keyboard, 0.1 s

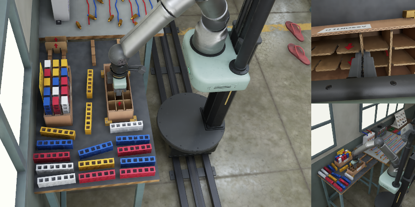R -37 1205 897, 0 100 0, 14 0 -99, 2. Base. Camera 2093, 8 81 57, 100 -9 0

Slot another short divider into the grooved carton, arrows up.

> r1 z18
